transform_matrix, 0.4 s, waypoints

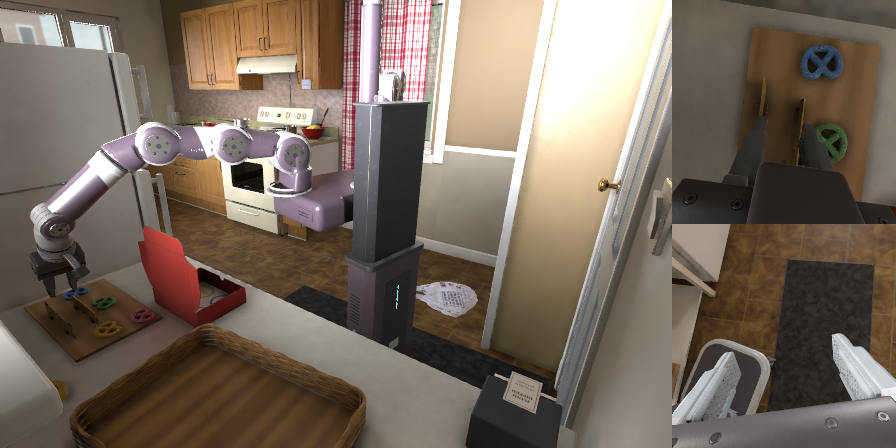R 263 -314 128, 46 26 -85, 50 -87 0, 94. L 274 747 94, 42 8 -90, 16 -99 -1, 35. Base. Camera -769 758 566, 69 -63 -36, -67 -74 1
right matrix: 0.733 0.498 0.462 0.263 0.424 -0.867 0.262 -0.314 0.531 0.004 -0.847 0.128; gripper: 0.094
left matrix: 0.892 0.165 0.421 0.274 0.143 -0.986 0.083 0.747 0.429 -0.014 -0.903 0.094; gripper: 0.035
base: 0.000 0.000 0.000

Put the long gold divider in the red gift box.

right matrix: 0.733 0.498 0.463 0.263 0.424 -0.867 0.261 -0.313 0.532 0.005 -0.847 0.128
left matrix: 0.886 0.196 0.420 0.241 0.172 -0.981 0.094 0.758 0.430 -0.011 -0.903 0.090; gripper: 0.030
